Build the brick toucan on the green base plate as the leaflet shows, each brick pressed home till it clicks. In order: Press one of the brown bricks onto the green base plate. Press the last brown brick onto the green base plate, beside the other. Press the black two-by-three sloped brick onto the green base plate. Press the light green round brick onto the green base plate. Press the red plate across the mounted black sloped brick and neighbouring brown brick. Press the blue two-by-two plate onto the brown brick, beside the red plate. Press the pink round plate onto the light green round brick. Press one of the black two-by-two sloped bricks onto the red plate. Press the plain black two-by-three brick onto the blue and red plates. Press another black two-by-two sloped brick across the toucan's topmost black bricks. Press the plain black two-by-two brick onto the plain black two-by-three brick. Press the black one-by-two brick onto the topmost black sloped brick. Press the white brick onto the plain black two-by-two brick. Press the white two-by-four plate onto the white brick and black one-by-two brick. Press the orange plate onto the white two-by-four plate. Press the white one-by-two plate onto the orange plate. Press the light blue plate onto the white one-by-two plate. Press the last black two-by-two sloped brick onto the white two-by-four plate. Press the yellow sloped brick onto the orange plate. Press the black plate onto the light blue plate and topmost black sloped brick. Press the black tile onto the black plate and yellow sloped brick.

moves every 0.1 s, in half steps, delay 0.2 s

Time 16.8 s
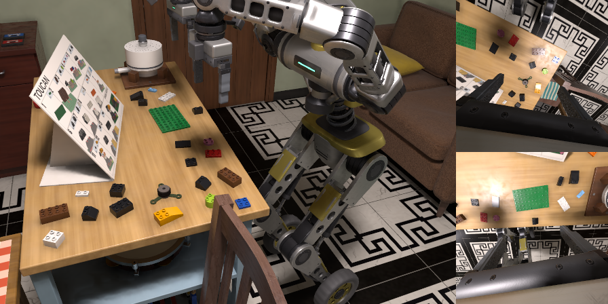C535 R469611548500600500450500586110e502565612 L493606460500600500551500414110e561564443

hold
R496494505500514500500 L509492496
R489486512501534497460 L528482491
R480484520501558494460 L555484481
R471490526503580493471 L580496472
R466498529502594492500 L597510466
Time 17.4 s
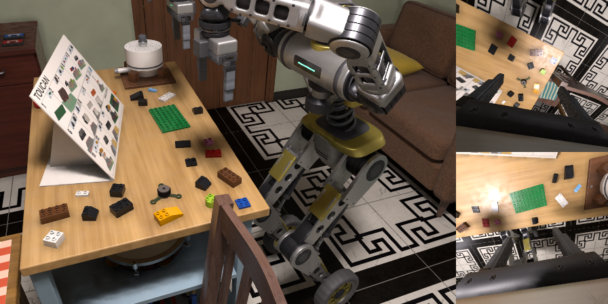C535 R467609550502600500466501594071e503564611 L497603459500600500551500414110e564563441

R468504528499600491500 L605518463e600504445
R470506527497602492500 L608524464e602514448
R470506524496602493500 L608526464e602526451
R471508521494604494500 L608528461e600536456
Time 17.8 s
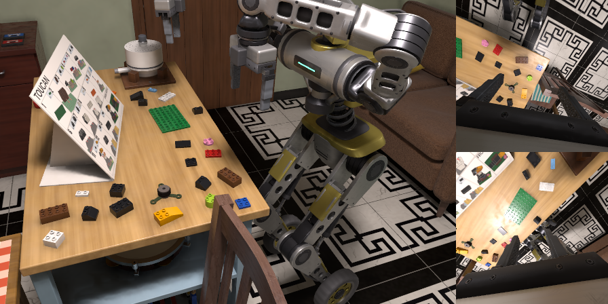C535 R460609556508600497535500593052e504562611 L518606452499600500551500414110e582563430

R473508520494604494500e506510520 L608528461
R473508520493602497500e508510523 L608530464
R470510520492602498500 L605532463
R470508520493604500500 L599536465
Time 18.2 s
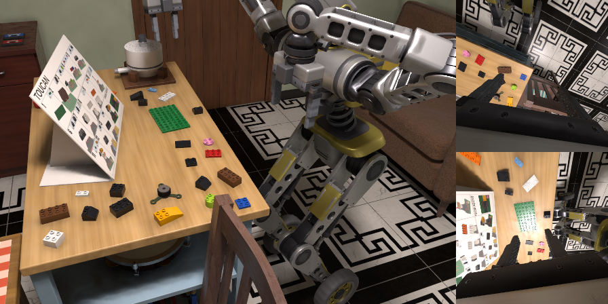C535 R454610561506599487591500541052e506563613 L541612444499600500551501414110e605571420

R469508522491604501500e519502519 L585540469
R468508523492602503500e518504520 L562538479e548576486
R468510523492602503500e516502514 L537532488
R466510525494604506500e514496507 L516524492
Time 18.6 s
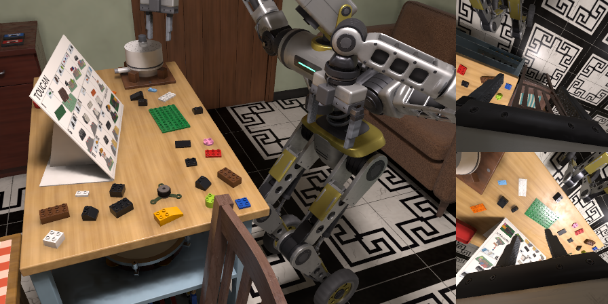C535 R447612566491598481590500457052e511563618 L562621437499600500551501414110e626592413

R466512529495604508500e509498506
R466514532495604508500e501502502
R466516532497604509500e491504497 L500500500
R467520533498598508500e483502489
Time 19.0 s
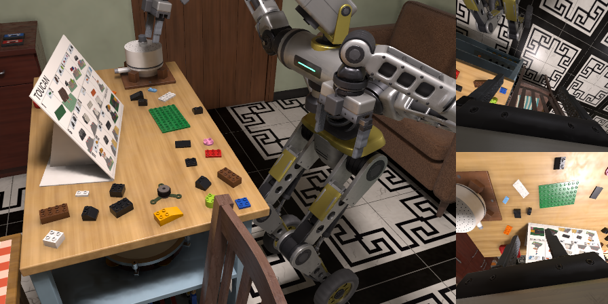C535 R439615572474596491534500406052e512563619 L564624436500600500551500414110e628595413

R469524532498590508500e477502484
R477524527500574507500e476506485
R485522517502552506500e480504487
R492516510502530503500
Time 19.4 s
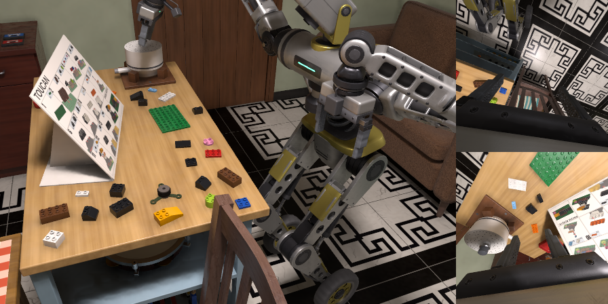C535 R433619578468595508474500403052e509563617 L565624436500600500551500414110e628595413

R498508504500512500500
hold
R502500499500500500500
hold
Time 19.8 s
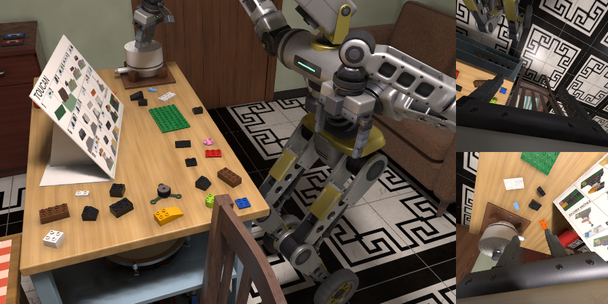C535 R432622580469594515456500410052e506564615 L565624436500600500551500414110e628595413

hold
B499500505
B496500519
B492500536
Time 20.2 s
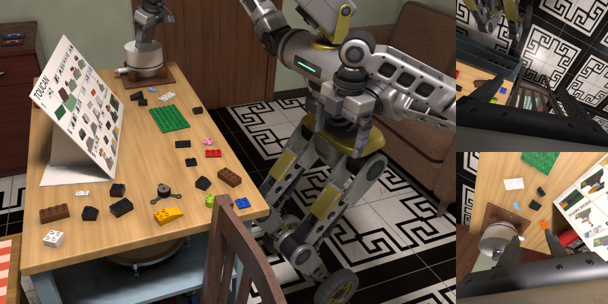C535 R432622580469594515456500410052e506564615 L565624436500600500551500414110e628595413

R501498497 B488499551
L503500501 B486499561
R499500498 L503500501 B486499564
B487500561
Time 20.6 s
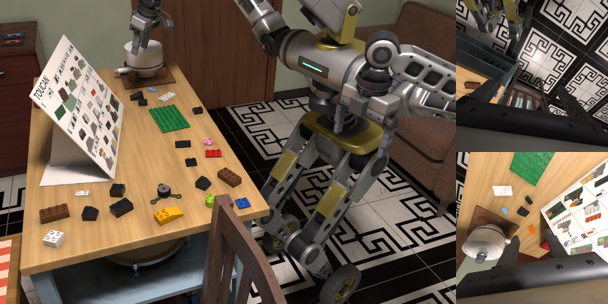C535 R431622563468594511467500405052e501564608 L580624436500600500561500421110e642595419

B489500553
B492499539
R499500503 B495499521
L497498499 B500500509
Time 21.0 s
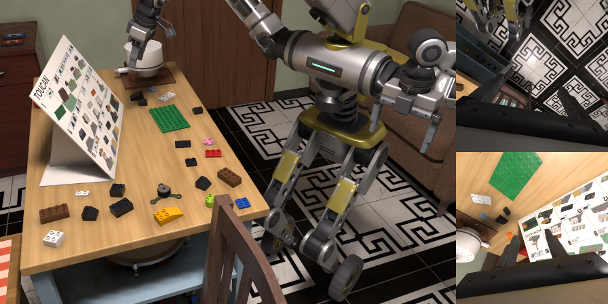C535 R433622537466594505485500401052e493563593 L603624440500600500574500433110e670596438

R499502503 L497500499 B506500513
B512500528
B517501543
R501500497 L502500499 B522502555
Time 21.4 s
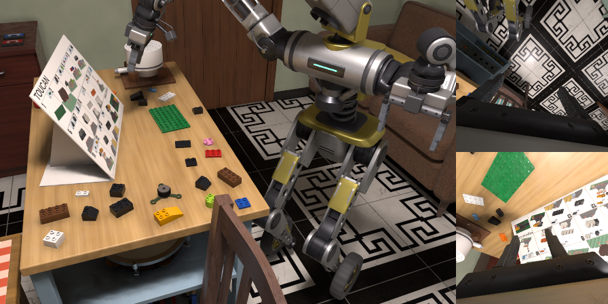C535 R432622531466594504489500401052e491564590 L606624440500600500577500436110e672595439

R501498494 B525502564
B527501570
B528501572
B527502570
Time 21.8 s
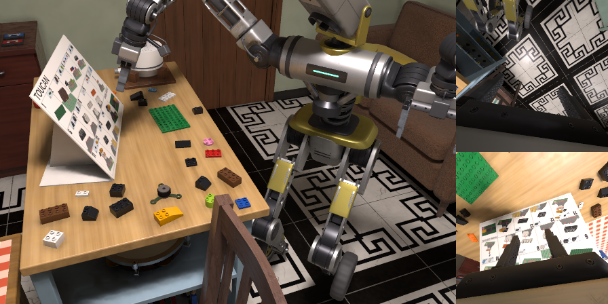C535 R431622494466594498507500400052e480563566 L618624436500600500587500450110e682595446

B525502564
B521502556
R499500503 B517501544
B512500531
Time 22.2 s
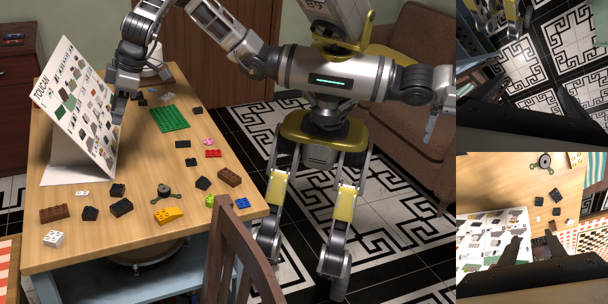C535 R438622449467594490529500404052e469563525 L633624434500600500596500471110e695595460

R499500503 B506500516
R498500504 L498500501
hold
hold
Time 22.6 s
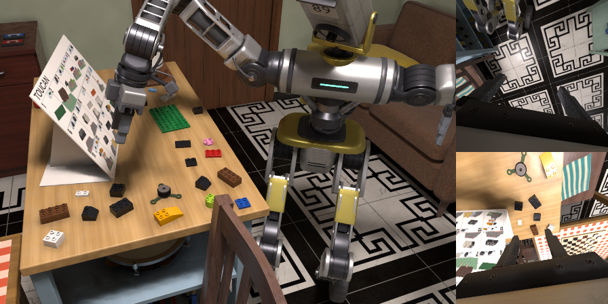C535 R441622437468594488534500406052e468563515 L637624434500600500597500477110e698595464

L499500498
hold
hold
R481502493
R458508487
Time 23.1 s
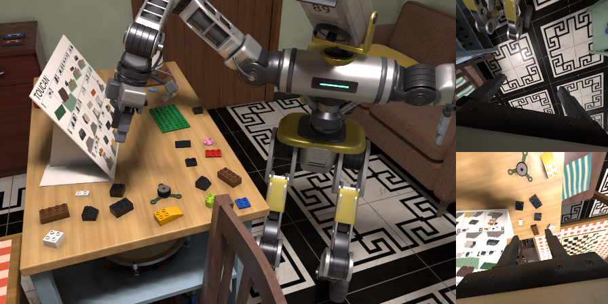C535 R441622438468594488534500406052e468564516 L637624434500600500597500477110e698595464

R436532479500498500500
R423554474500496500500
R415570472500496500500
R412574471500496500500
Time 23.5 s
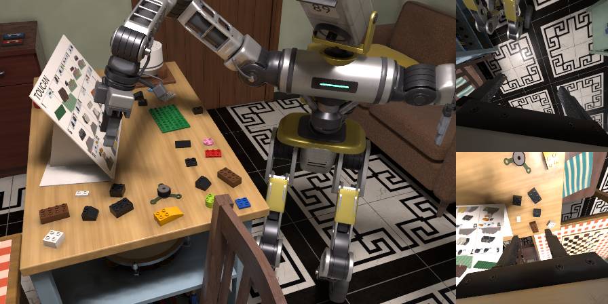C535 R433625436468594488535500406052e466566512 L637624434500600500597500477110e698595464

R414578470500496500500
R417580471498496501500
R426576474498496501500
R438570478
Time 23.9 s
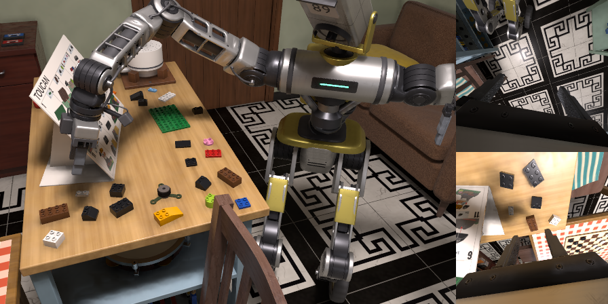C535 R415641429469594488537500407052e461577501 L637624434500600500597500477110e698595464

R459556484499498503500
R479540490
R492518495498498501500
hold
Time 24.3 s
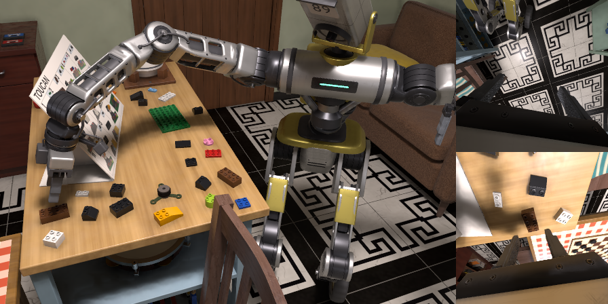C535 R401656425469594487539501408052e458589490 L637624434500600500597500477110e698595464

R500500500
hold
R500504500
R497526499500498500500
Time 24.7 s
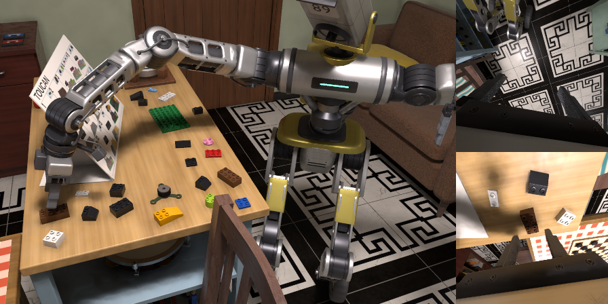C535 R400658424469594486540500408052e458590489 L637624434500600500597500477110e698595464

R494550499
R494552499500498500500
R499542498
R500524500
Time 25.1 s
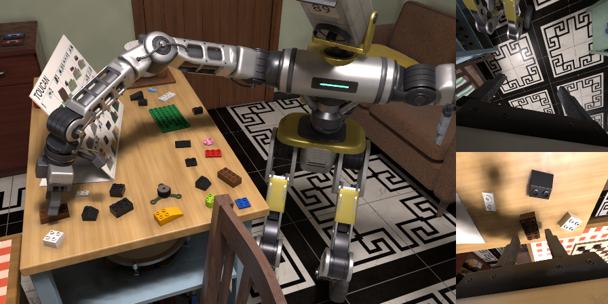C535 R399665424469594486541500409052e458593488 L637624434500600500597500477110e698595464

R500508500
hold
R502498499500500500467
hold
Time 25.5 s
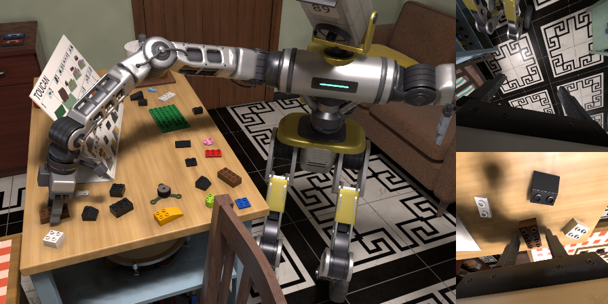C535 R399670424469594486541500409052e458596487 L637624434500600500597500477110e698595464

R500500500
hold
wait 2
R508480502500498500500
R522460507500494500500
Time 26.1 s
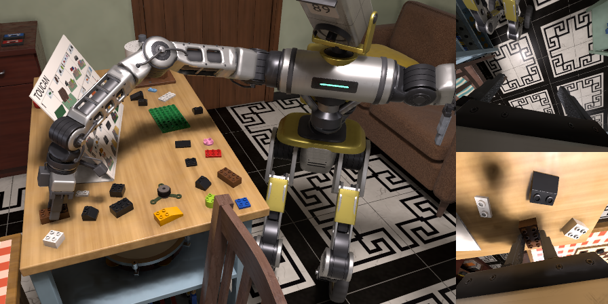C535 R399669424469594486541500409031e458596487 L637624434500600500597500477110e698595464

R550452518500488500500
R581458529502480499500e493448578
R599466536502474499500
R608472537500468500500
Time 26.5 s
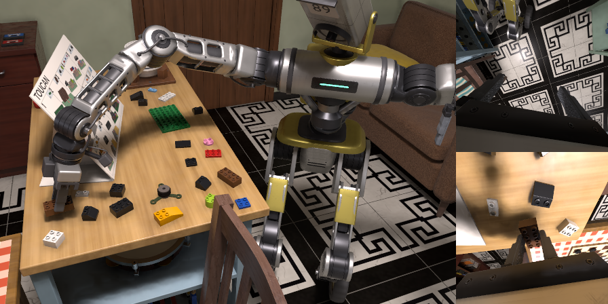C535 R407662427469594484547500412031e457586498 L637624434500600500597500477110e698595463

R612478537499466498500
R613480539501464497500
R612482540502462499500
R613482539502462499500
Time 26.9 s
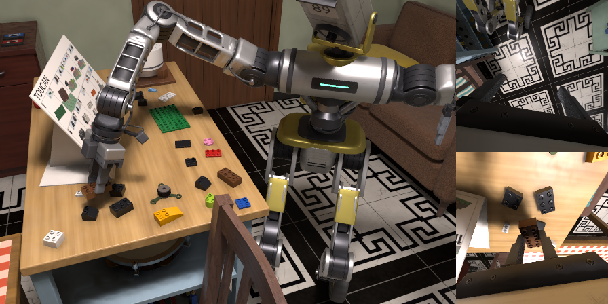C535 R428656434473594477565500424031e457581513 L637624434500600500597500477110e697595463

R613482539502464499500
R610486538502466499500
R602496536502472499500
R588504533502478499500
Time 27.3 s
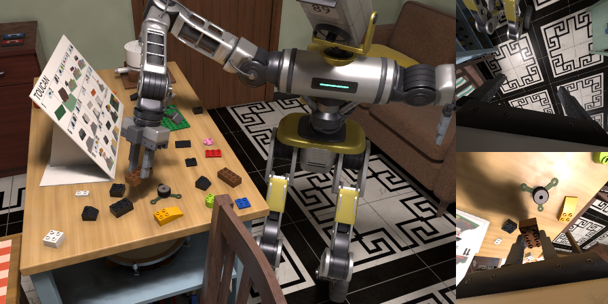C535 R455651443482594470585500447031e459578529 L637624434500600500597500477110e697595463

R562514522502486499500
R535520510502492499500
R515516505
R504506502
